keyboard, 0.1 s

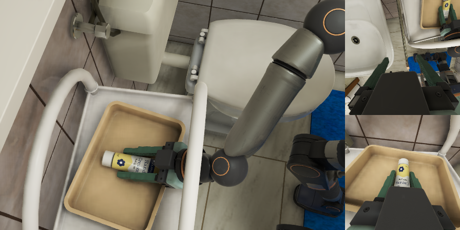R -97 737 218, -84 51 18, 21 0 98, 40. L -11 496 -58, 0 100 0, 28 0 96, 80. Camera 1511, 0 91 41, 100 0 0

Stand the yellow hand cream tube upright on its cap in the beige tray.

R> x2
